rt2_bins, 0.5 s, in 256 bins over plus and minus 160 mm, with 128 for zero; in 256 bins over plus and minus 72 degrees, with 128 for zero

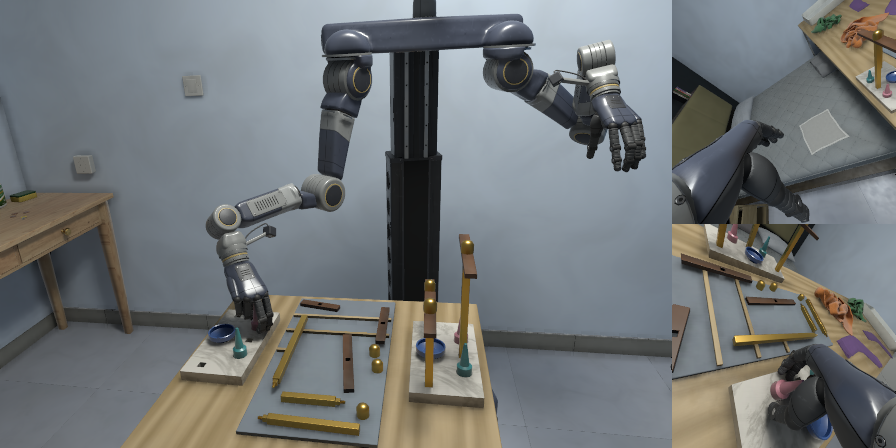R 434 -456 38, -1 -2 -100, 86 51 -2, 42, tips 15 19 124, 24 76 126, 6 75 125, -10 40 60, -22 40 53. L 373 328 347, 0 0 -100, -100 0 0, 96, tips 15 12 123, 21 -106 124, 4 -106 125, -13 -107 122, -28 -104 102. Base. Camera 1386 -288 605, -94 2 -34, 4 100 -5

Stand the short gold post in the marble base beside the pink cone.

0 128 127 165 128 128 128 141 128 128 128 128 126 128 128 128 128 128 128 129 129 127 132 128 128 128 128 128 128 0 128 128 128 128 128 128 128 128 128 128 128 128 128 128 128 128 128 128
